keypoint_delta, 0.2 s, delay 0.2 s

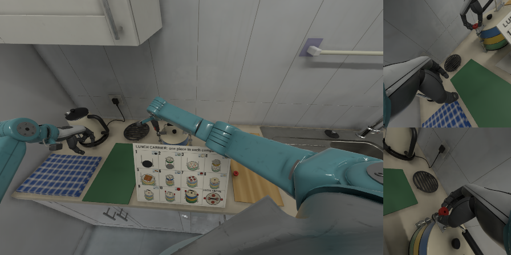R -187 512 516, -1 100 0, -40 0 92, 21, tips 16 27 125, 24 64 125, 7 64 125. L -442 460 354, 0 100 0, -16 0 -99, 30, tips 15 -16 124, 15 -78 125, 6 -44 74. Base. Head -26 45. Camera 722, 0 70 71, 100 0 0

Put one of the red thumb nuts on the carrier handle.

R501504499494500514506500486t500506499i499498500m500497499 L500500500499500496501500504t500500500i500500500m500500500 B500500500 E500500
